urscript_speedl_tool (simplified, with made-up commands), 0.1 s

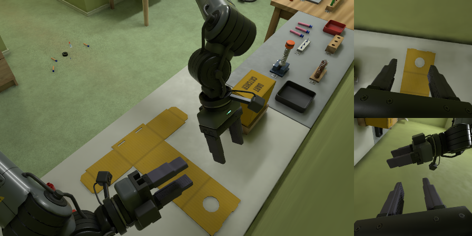R 28 474 268, 83 -9 55, -26 -94 23, 40. L 142 530 370, 31 91 -29, -67 0 -74, 64. Base. Camera 742, 3 76 66, 100 -4 0

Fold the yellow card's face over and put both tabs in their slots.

right: speedl(in_tool([0.027, -0.078, -0.009, 0.00, 0.00, 0.00]), a=5)
right: rq_move(146)
left: speedl(in_tool([-0.035, -0.001, 0.076, 0.00, 0.00, 0.00]), a=5)
left: rq_move(81)
set_base([0.000, 0.000, 0.00])
